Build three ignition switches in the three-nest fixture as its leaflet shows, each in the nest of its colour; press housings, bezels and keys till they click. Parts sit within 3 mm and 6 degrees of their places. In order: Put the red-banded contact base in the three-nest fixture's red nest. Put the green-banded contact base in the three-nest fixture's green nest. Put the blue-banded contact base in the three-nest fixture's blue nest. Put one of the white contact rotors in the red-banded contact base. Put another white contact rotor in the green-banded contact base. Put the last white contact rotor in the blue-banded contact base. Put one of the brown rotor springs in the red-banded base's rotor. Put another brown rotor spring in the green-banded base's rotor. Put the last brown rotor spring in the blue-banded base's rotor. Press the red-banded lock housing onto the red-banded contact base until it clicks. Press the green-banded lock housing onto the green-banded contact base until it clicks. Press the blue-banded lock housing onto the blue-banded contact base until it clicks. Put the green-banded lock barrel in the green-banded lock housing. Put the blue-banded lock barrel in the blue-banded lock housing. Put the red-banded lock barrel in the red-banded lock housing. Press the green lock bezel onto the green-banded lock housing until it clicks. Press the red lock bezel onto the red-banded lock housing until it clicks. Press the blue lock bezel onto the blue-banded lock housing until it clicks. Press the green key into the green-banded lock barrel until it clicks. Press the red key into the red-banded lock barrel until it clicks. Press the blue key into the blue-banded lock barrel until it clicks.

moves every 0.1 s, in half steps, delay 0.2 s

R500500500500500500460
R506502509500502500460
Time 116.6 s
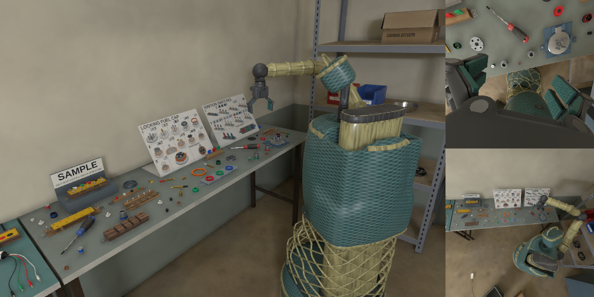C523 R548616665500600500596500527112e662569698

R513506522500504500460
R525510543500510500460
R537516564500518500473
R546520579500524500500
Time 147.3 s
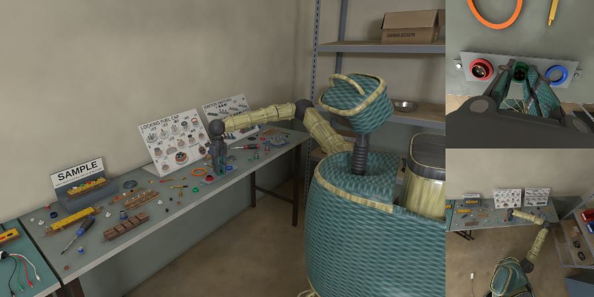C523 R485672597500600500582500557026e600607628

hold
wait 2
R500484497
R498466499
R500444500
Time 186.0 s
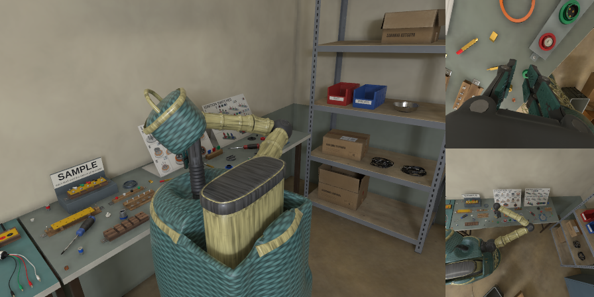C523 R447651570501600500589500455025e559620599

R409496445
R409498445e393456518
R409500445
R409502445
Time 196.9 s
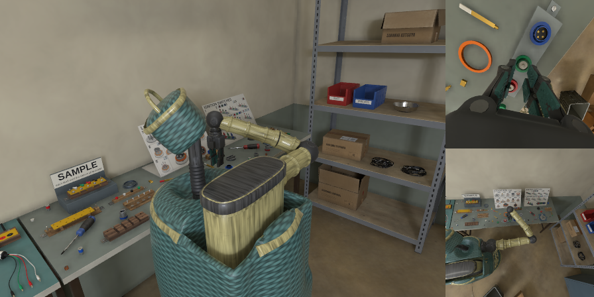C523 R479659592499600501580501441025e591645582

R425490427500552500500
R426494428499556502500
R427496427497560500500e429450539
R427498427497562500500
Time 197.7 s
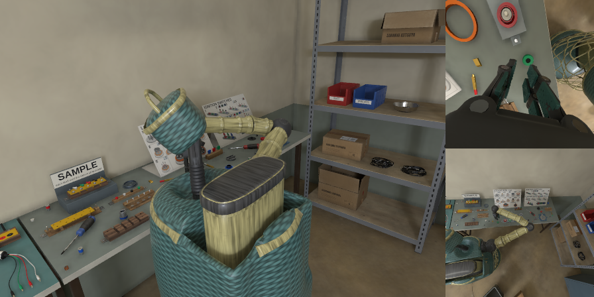C523 R447656560501600501506501400025e558618599

R425508427499556502500e398440517
R427512427499552502500e392446512
R431520429499546502500
R439528441499536502500
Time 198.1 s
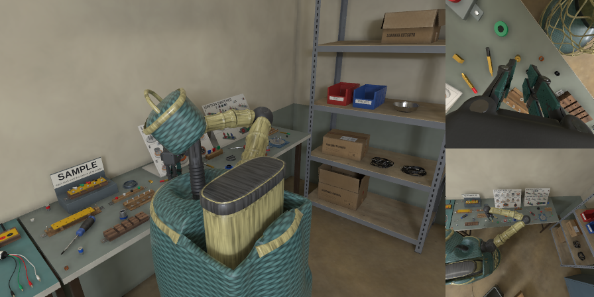C523 R431658544501600501465501406025e535604602

R453532453499526502500
R470532470499518502500
R483530485499510502500
R494522495499504502500
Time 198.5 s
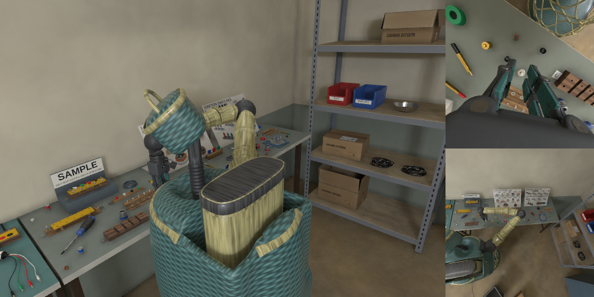C523 R421664534501600501445501416025e517597602

R500516497
R500508497499500502500
hold
R499500502
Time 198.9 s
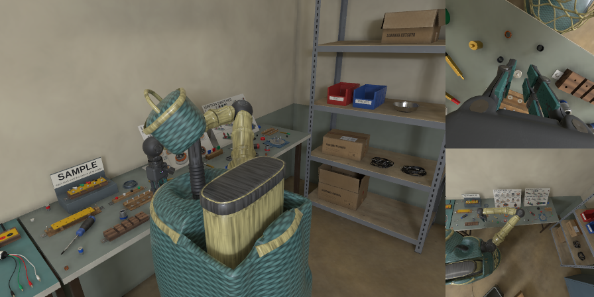C523 R420668533500600500444500417025e516598603

hold
R500500500
hold
R500504500
R500514503
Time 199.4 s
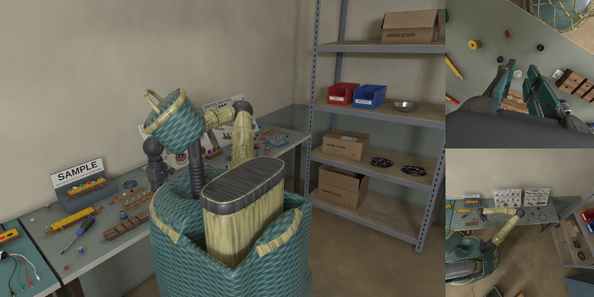C523 R420668533500600500444500417025e516598603

R500522503
R500524500e495516506
R498520499
R500516500
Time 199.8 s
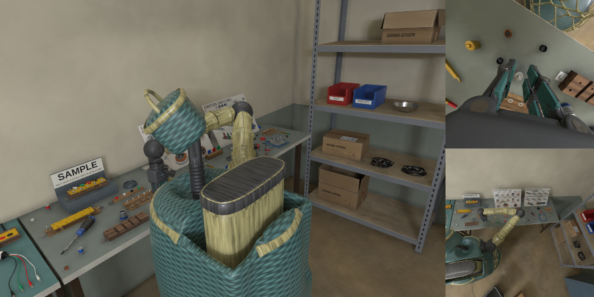C523 R420672534500600500444500417025e516600604

R501510498
hold
hold
hold
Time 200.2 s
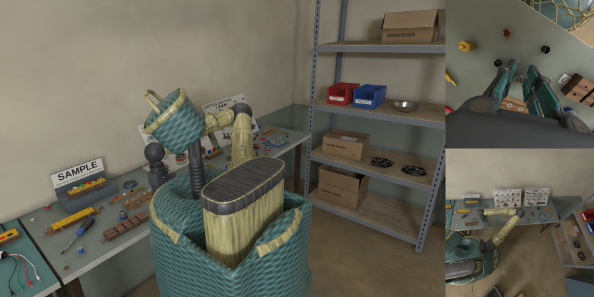C523 R420674534500600500444500417025e515601604

R500500500500500500482
hold
hold
hold
R498500499500500500497
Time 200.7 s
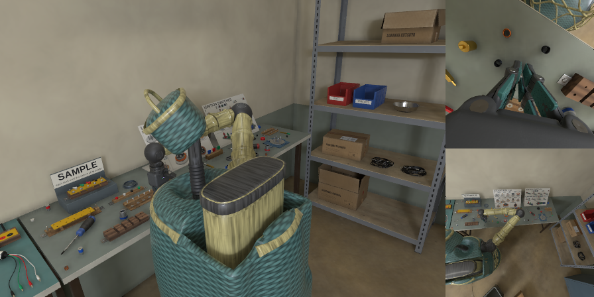C523 R420675534500600500444500417007e515601604

hold
hold
hold
R502482501
R505462504
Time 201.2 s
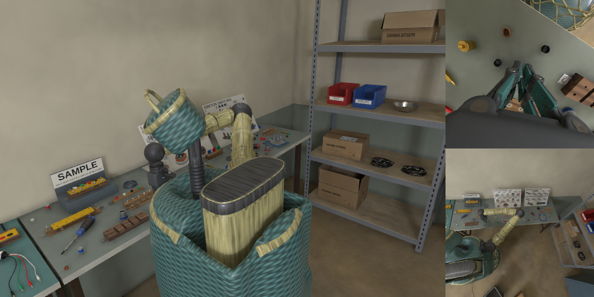C523 R420675534500600500444500417007e515601604

R519444514
R535438530
R554444548e592520493
R568454560e608538492
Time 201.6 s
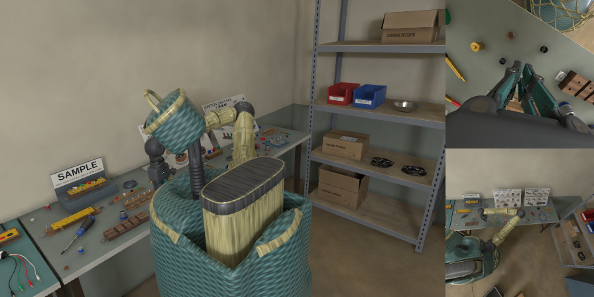C523 R422667535500600500444500417007e520599603

R576468566e614548487
R577478567e609556483
R579484568
R581490569
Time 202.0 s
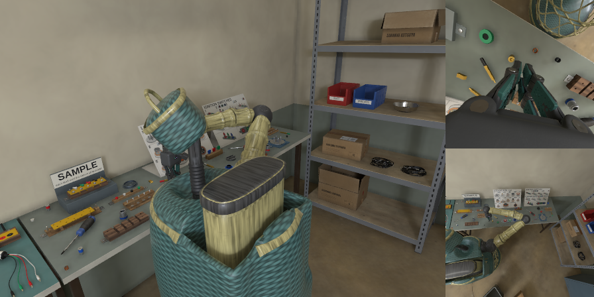C523 R436657548499600500444499417007e543606601

R581494569
R581496569
R581498569
R581500572
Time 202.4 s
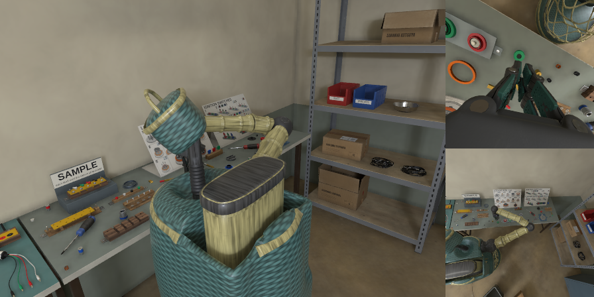C523 R454654563499600499444499417007e567621595

R581500572
R581502569
R581504569
R579506568
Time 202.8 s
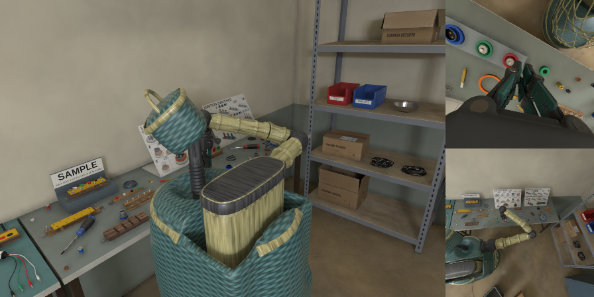C523 R472654579499600499444499417007e584637587

R564506555
R546508542e529522474
R537508534e528510476
R540510534e526510475
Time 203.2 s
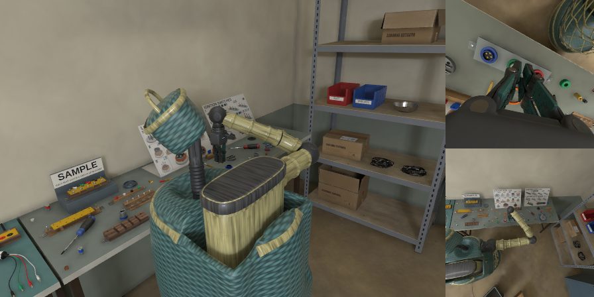C523 R489655594499600499444499417007e596651577

R546518539503500500500e531520468
R549528541e530522465
R536530532
R518528516
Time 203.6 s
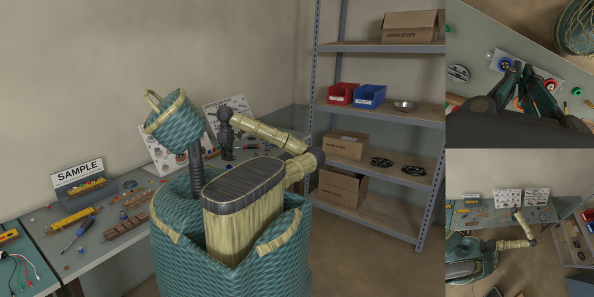C523 R498658601499600500444499417007e601653572

R506522505
R500514500
R498506499
R498502499
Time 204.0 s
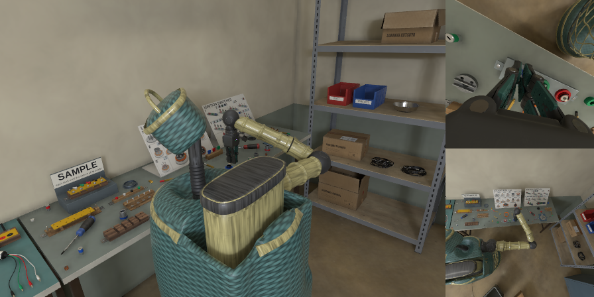C523 R503665606500600500443500418007e605657567

hold
hold
hold
hold
hold
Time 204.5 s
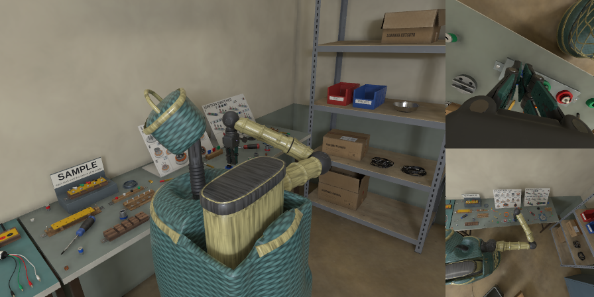C523 R503665606500600500443500418007e605657567

R497498498
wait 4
R496502502
R492504504
R492506504
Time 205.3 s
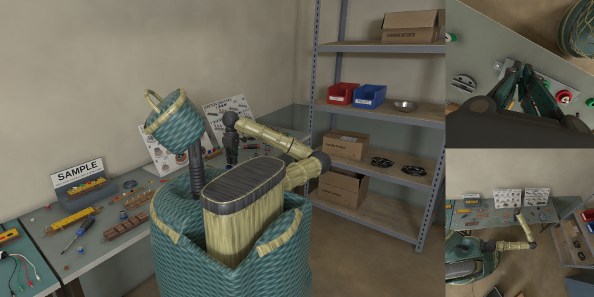C523 R503665606500600500443500417007e605656568

R495506504
R498508503
R497510500
R498510499
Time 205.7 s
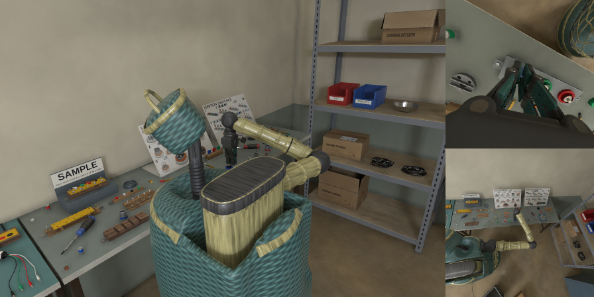C523 R501667607500600500444500417007e604656568

R501508498
R501508498
R498506499
R498502499
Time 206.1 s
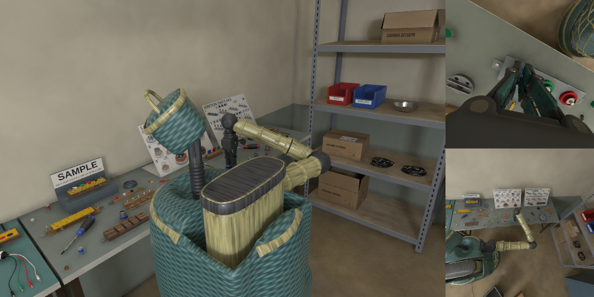C523 R501669607500600500443500417007e605657567

hold
hold
R500500500500500500514
hold
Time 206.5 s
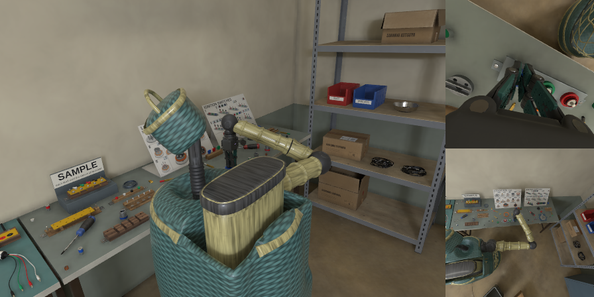C523 R501670607500600500444500417007e605657567

hold
R498498499
hold
hold
R498482499500500500505
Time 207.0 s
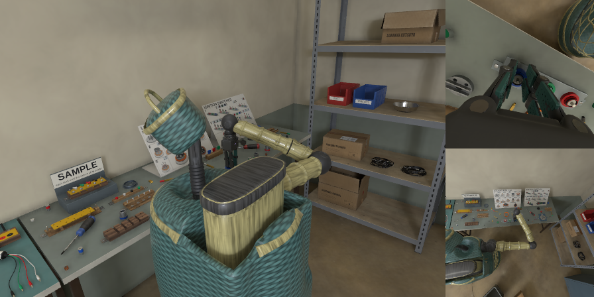C523 R501670607500600500443500417021e605657567

R495462494
R481444479500498500500
R465436460
R448442439500496500500
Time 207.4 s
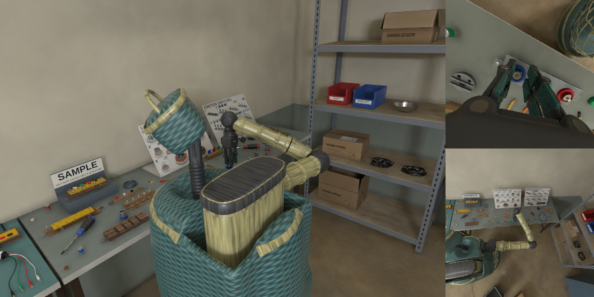C523 R500664606499600500444500417026e604656569

R436456425500494500500
R430470419498494499500
R429478418498494499500
R428486419498494499500
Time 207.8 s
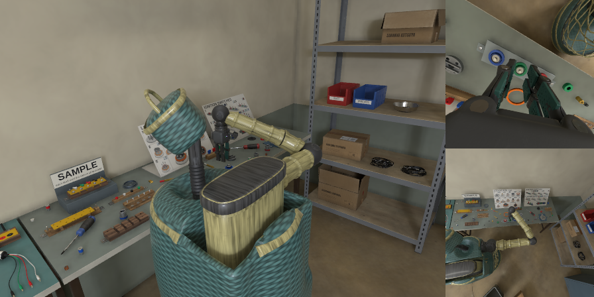C523 R487652590500600501447501415026e594647579

R427490417497494500500
R426494415499494502500
R428496415499492502500
R427498417497492500500
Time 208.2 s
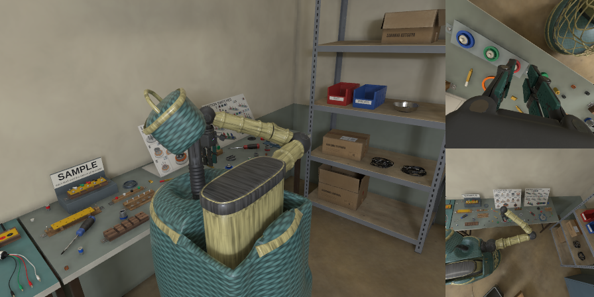C523 R473650575500600501450501413026e585638586

R427500417497492500500e416440540
R426500415497492500500e406442540
R427500417497492500500e402440535
R428500415499492502500e394436529
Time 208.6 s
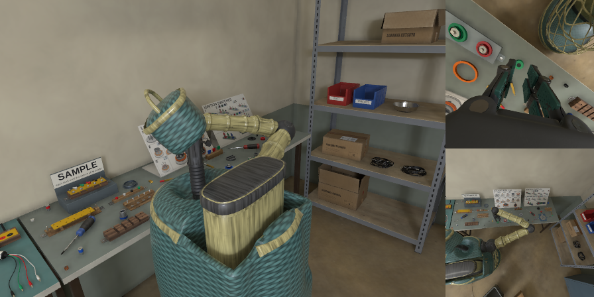C523 R457650556501600501456501410026e568624596

R427502417499492502500e389436523
R426502415497490500500e383438518
R426500415497490500500e377440511
R426500415499492502500e375442505
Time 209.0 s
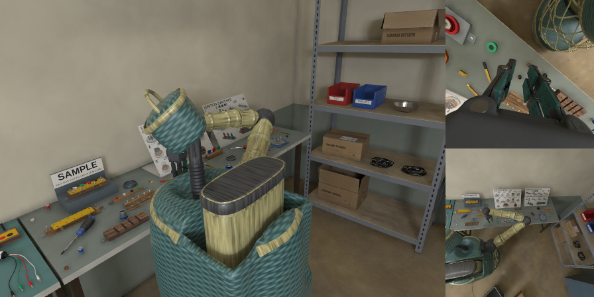C523 R439650536501600501463501407026e537606603

R427500417499492502500e375444495
R427502417498490503500e375450488
R427502417496490502500e375456480
R427500417497492500500e373458474
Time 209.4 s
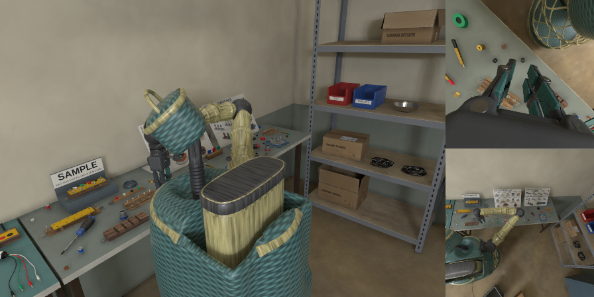C523 R425649520501600501468501405026e515596602

R426500415499492502500e373462466
R426502415499492502500e378466460
R427502417499492502500e383472456
R426500418499492502500e387476451
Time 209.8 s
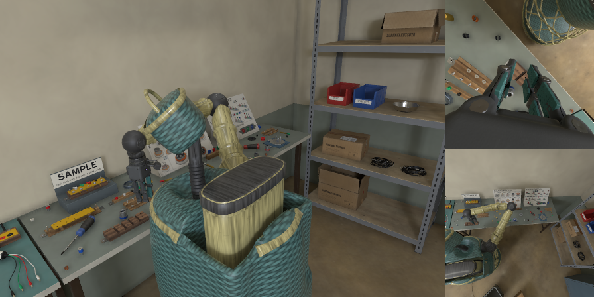C523 R407650499501600501475501403026e479584593

R426500415499492502500e390480447
R426502415499492502500e394484442
R426504418499492502500e399488438
R424506417499492502500e403492436
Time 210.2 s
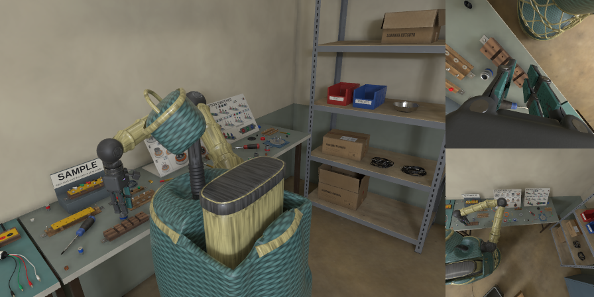C523 R394650483501600501481501402026e460580584

R427508417499492502500e408496432
R427512417499494502500e411500432
R426516418499494502500
R428524419499494502500
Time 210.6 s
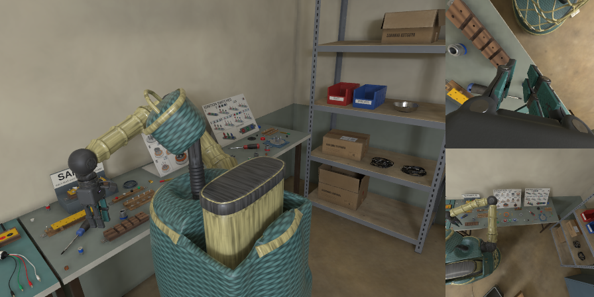C523 R376651462501600501487501401026e434577565

R431532422498496503500
R441540435498496503500
R454548451499496502500
R473548470
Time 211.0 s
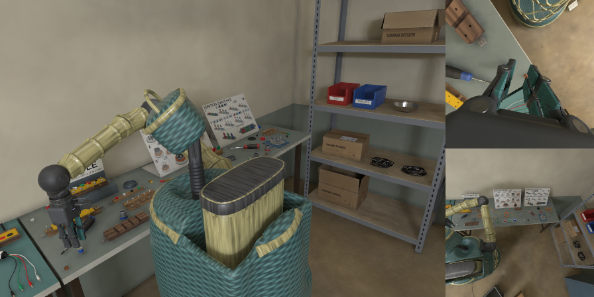C523 R362658446501600501491501400026e417580549

R486540485e477524491
R494526498
R497518500
R500510500
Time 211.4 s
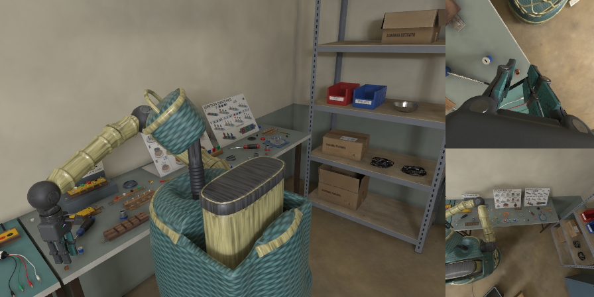C523 R358666441501600500492500400026e411585545

hold
hold
hold
hold
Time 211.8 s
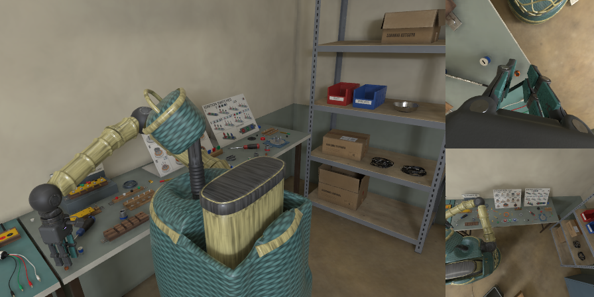C523 R358668441500600500492500400026e411585546

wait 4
R500512503
R502526504
R503532502500498500500
R503530500
R500524500
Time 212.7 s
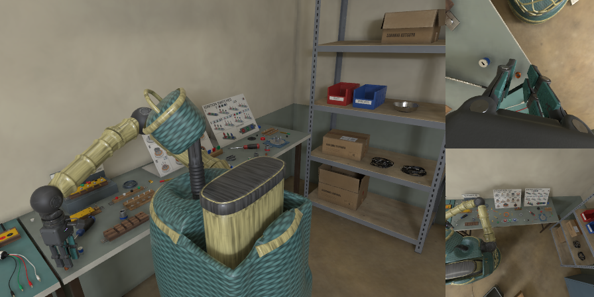C523 R358671442500600500492500400026e410587546

R500516500
R500508500
hold
hold
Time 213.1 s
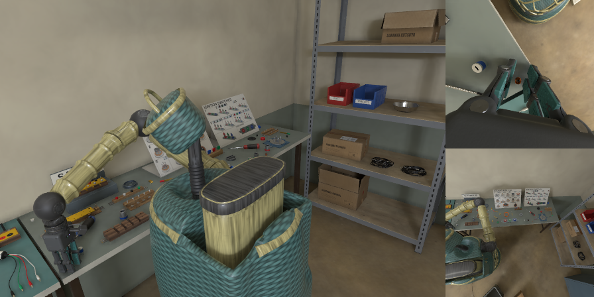C523 R358676442500600500492500400026e409588546

R500500500500500500484
hold
hold
hold
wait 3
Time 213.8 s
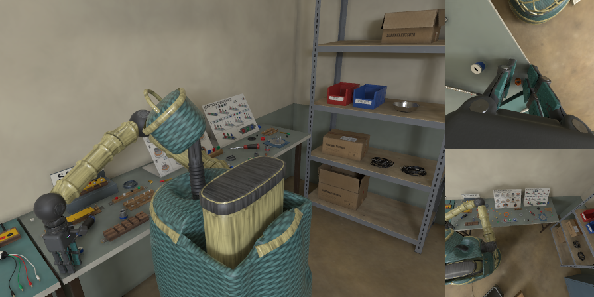C523 R358676442500600500492500400016e409589546

hold
hold
R500498500500500500497
R500498500500500500505
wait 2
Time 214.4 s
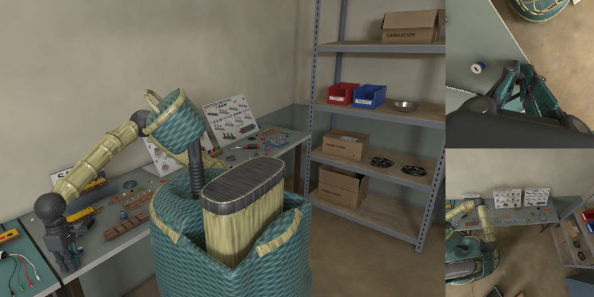C523 R358676442500600500492500400013e409589546

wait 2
R500484500
R505464504
R517444520
R532434538
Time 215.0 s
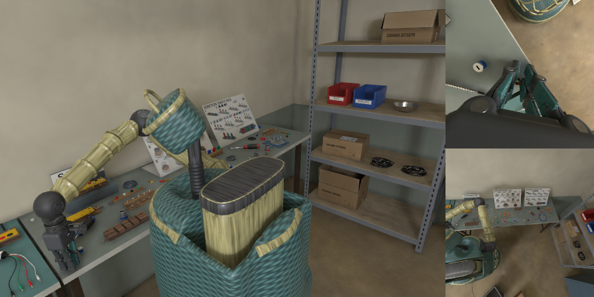C523 R358674442500600500492500400013e409588546

R547438557
R561452569e571484569
R566466576e575494573
R570476581e581496575
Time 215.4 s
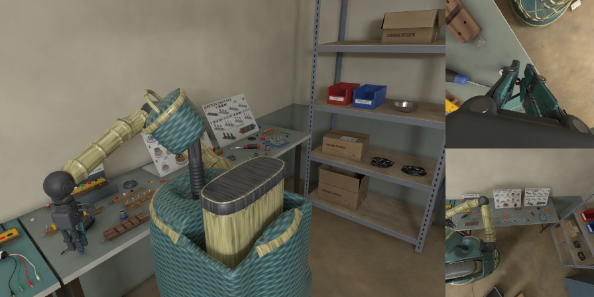C523 R368659454499600500492500400013e424581558

R571482582e585498573
R571486582e589502571
R571490582e592510568
R571492582e597514567
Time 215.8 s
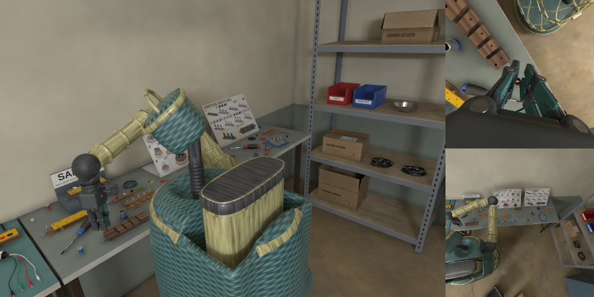C523 R383655472499600500492500400013e443581575

R571496582e601518562
R571498582e605522560
R571500582e610526556
R571500582e614530551
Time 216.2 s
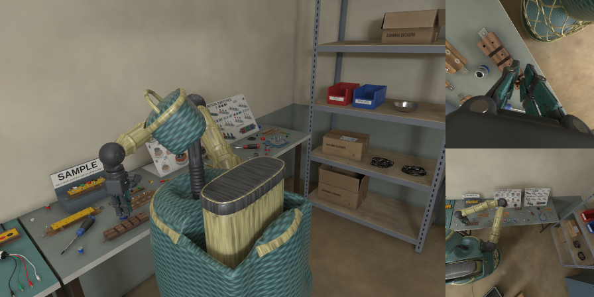C523 R399654490499600500492500400013e466585590

R571500582e618534545
R570500584e622538540
R570500584e625542532
R571500582e628544525
